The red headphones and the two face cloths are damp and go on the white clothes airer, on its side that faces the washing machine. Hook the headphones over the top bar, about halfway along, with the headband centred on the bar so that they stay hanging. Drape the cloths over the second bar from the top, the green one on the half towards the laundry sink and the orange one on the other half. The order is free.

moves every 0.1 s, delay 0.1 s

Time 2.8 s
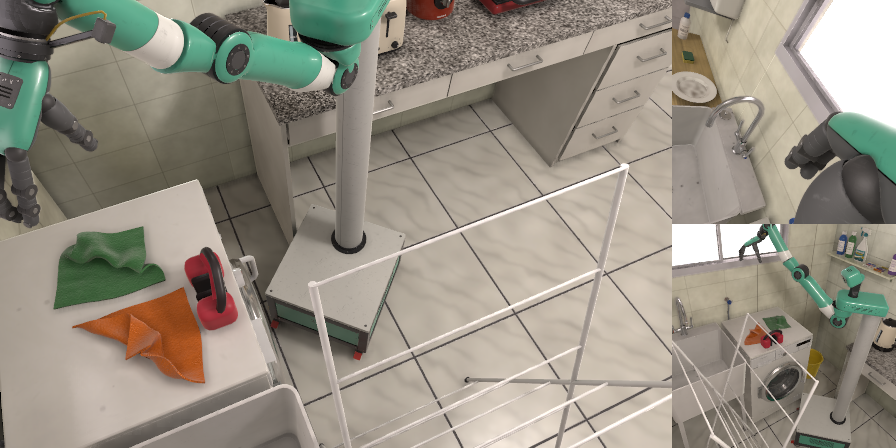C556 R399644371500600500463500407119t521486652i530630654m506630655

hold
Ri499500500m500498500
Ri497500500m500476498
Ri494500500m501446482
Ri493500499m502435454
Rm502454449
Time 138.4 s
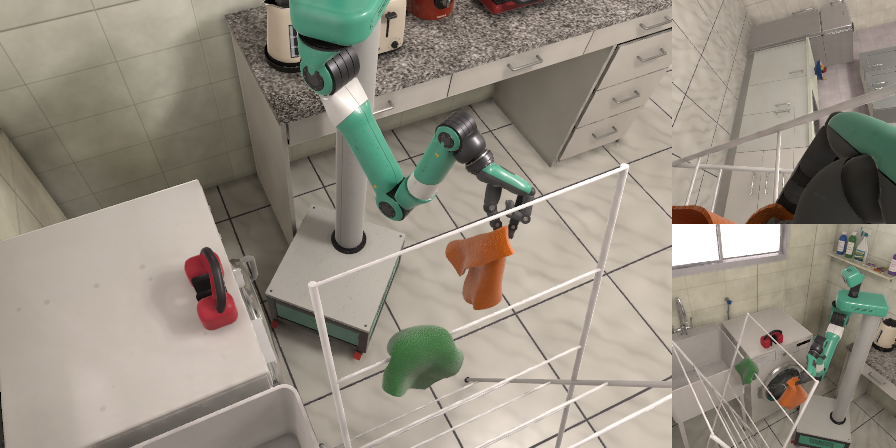C556 R599753418504571430599490495000t530539653i526560654m509556579

hold
hold
hold
hold
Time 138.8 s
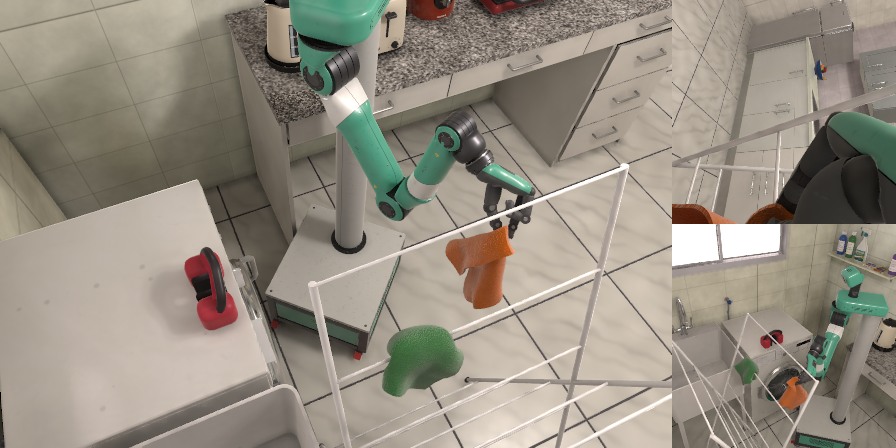C556 R599753418504571430599490495000t530539653i526560654m509556579

hold
hold
hold
hold
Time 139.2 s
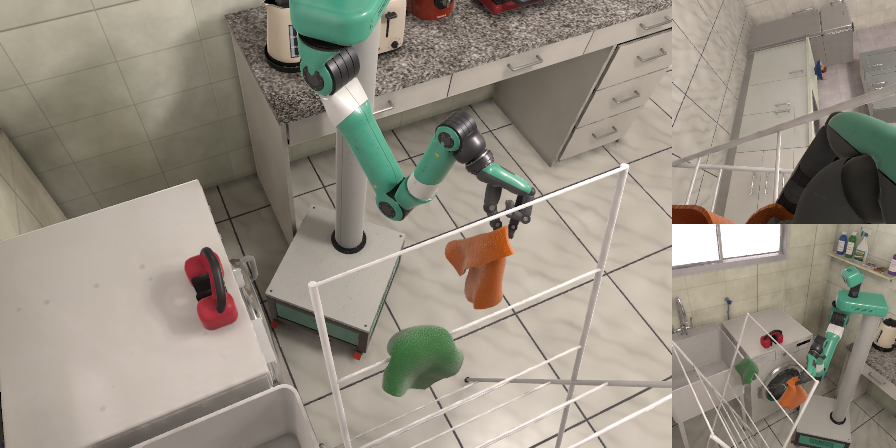C556 R599753418504571430599490495000t530539653i526560654m509556579

hold
hold
hold
hold
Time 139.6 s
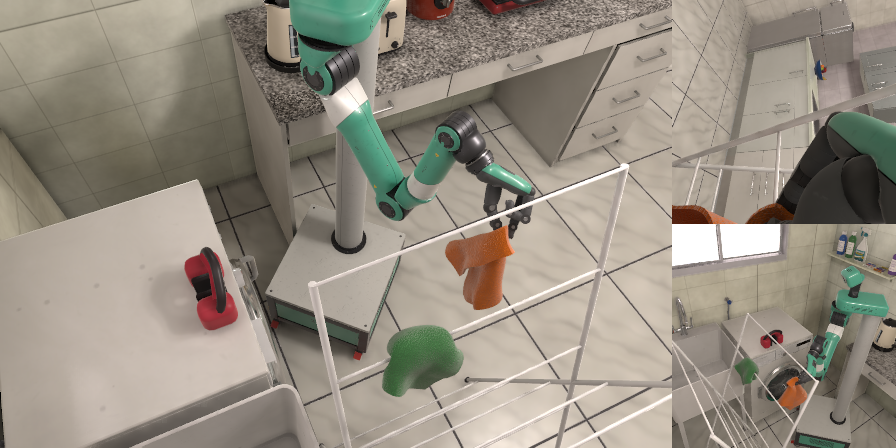C556 R599753418504571430599490495000t530539653i526560654m509556579

hold
hold
hold
hold
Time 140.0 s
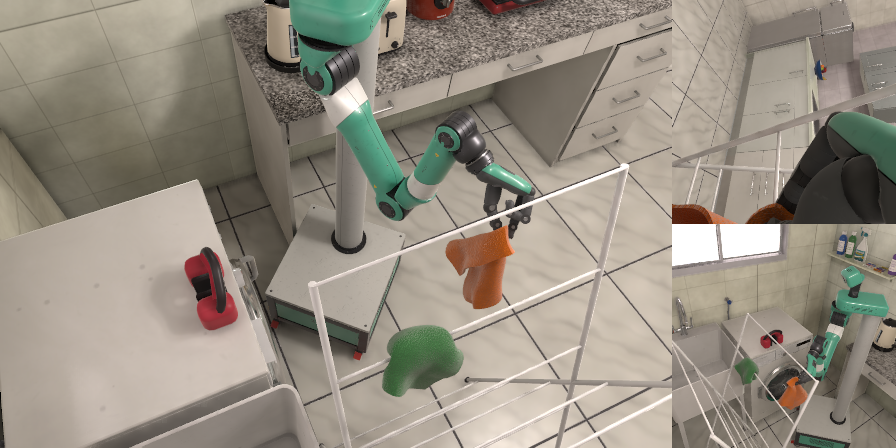C556 R599753418504571430599490495000t530539653i526560654m509556579

hold
hold
hold
hold
R502499495499500500500
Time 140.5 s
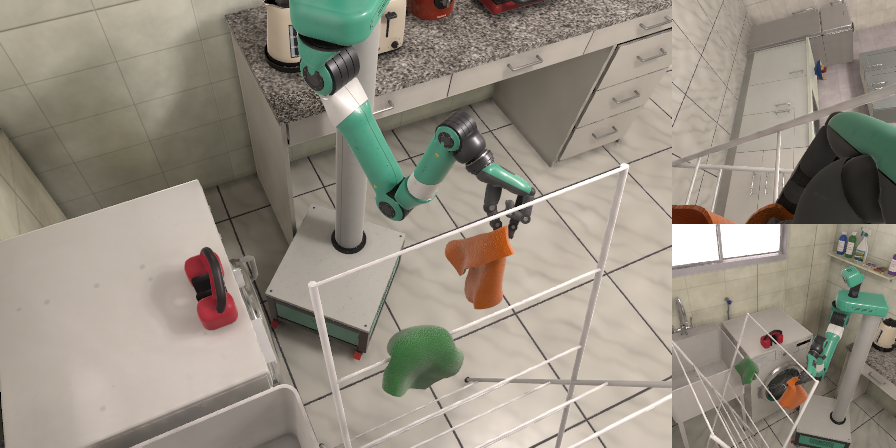C556 R599753418504571430599490495000t530539653i526560654m509556579

R504498488497500499500
R508496479496500497500
R513494470494501496500
R517493462493501495500
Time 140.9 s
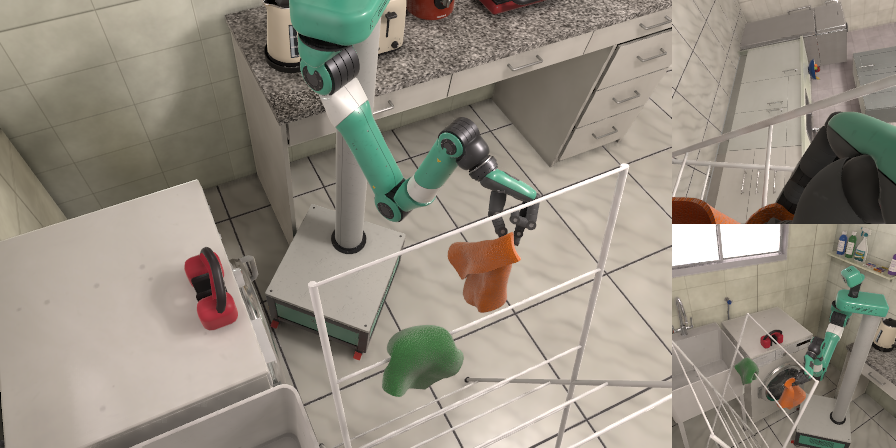C556 R603751409505566425599486495000t529539653i526560654m509556579

R519492457492501494500
R519490455491501493500
R520490455491500493500
R519490456491500493500
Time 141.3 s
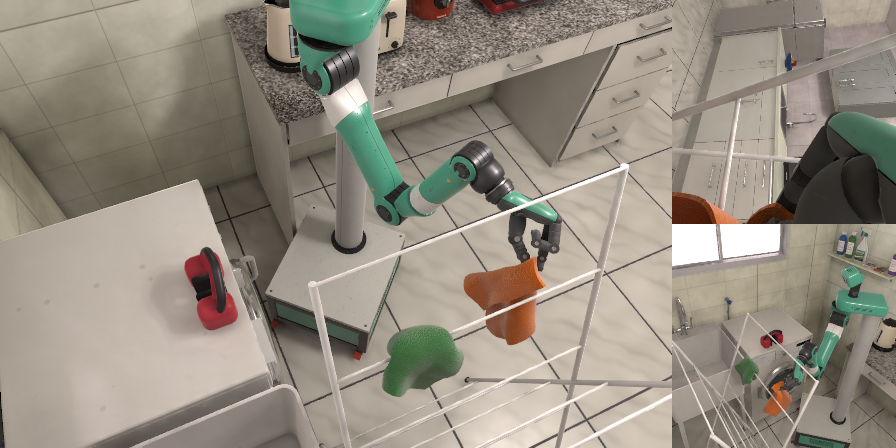C556 R611747389510557418597477495000t529539653i526560654m509556579

R518490458492500493500
R517490461493500494500
R517490462493500495500
R516490463493500495500
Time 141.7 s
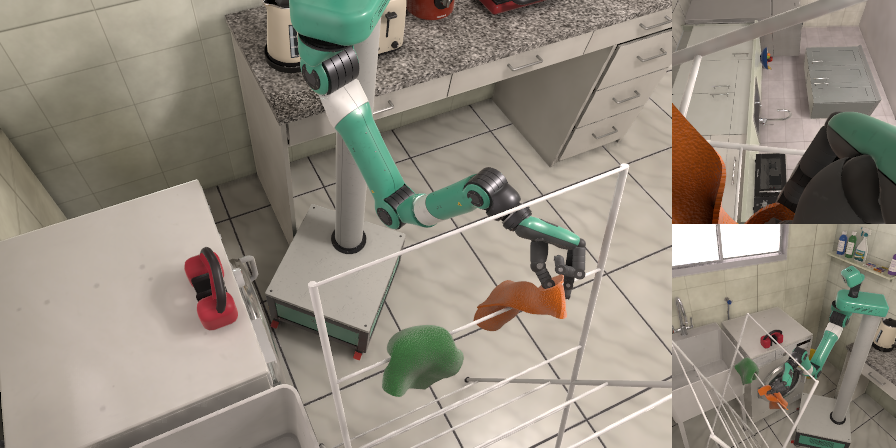C556 R619742371513548413595469497000t529539653i526561654m509556579

R516490464494500495500
R516489463494500495500
R516490463494500495500
R515490465494500496500
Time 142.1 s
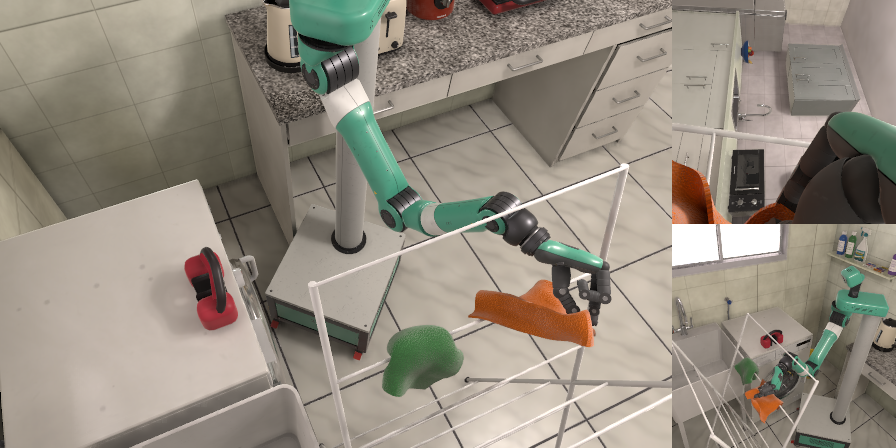C556 R626738354515540410593462499000t529539653i526561654m509556579

R514490469495500496500
R510492478496500497500
R506495486
R503497494498500499500
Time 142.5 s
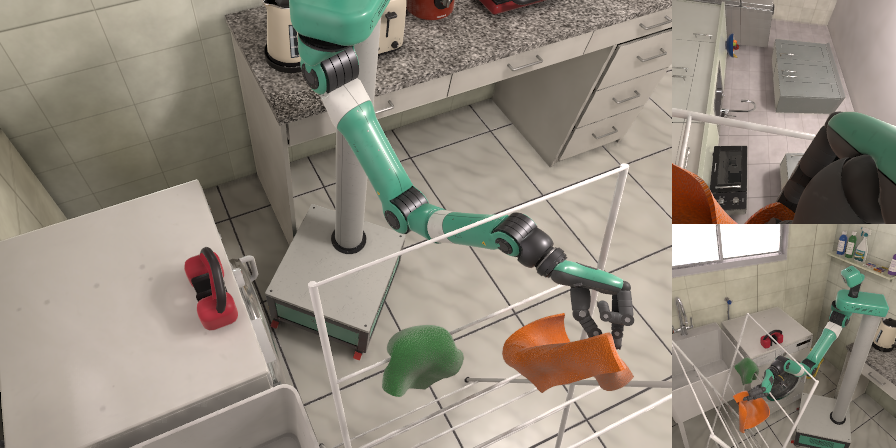C556 R630735344516534408591459501000t529539653i526561654m509556579

hold
hold
R500499500500500500500
hold
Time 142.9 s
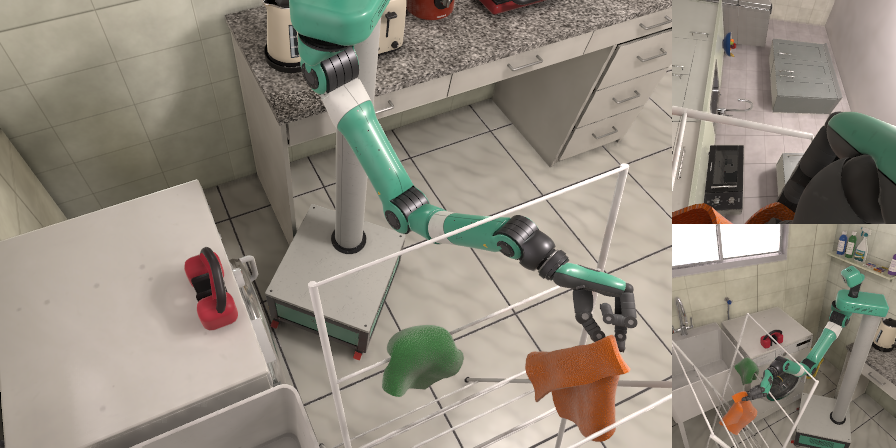C556 R630734343516533407591459501000t529539653i526561654m509556579

hold
R500500500
hold
hold
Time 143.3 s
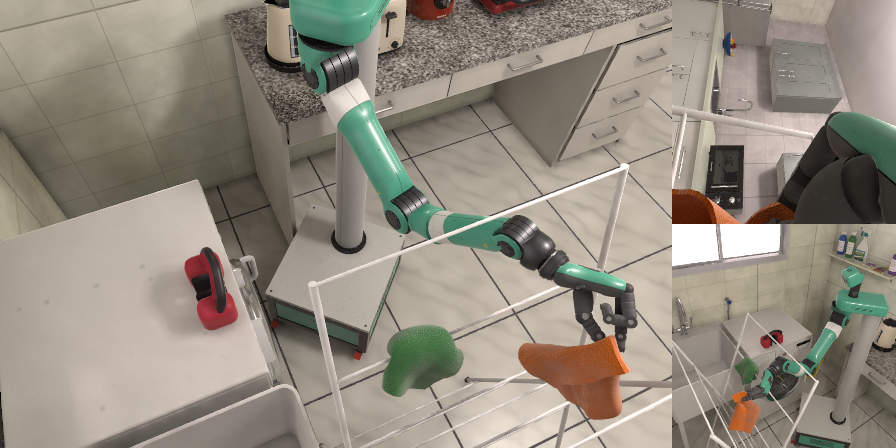C556 R630734343516534407591459501000t529539653i526561654m509556579

hold
hold
hold
hold
